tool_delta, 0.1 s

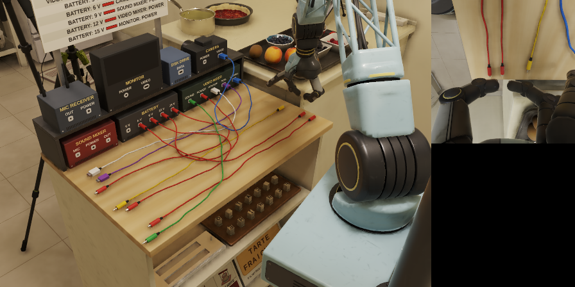R 300 740 1306, 8 99 15, -70 -5 71, 14, tips 0 -20 158, 30 124 157, 0 18 160, -30 122 160. Camera 832, 0 59 81, 100 0 0

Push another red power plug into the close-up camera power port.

R501500503500500500501t500500500i500500500m500500500r500504496
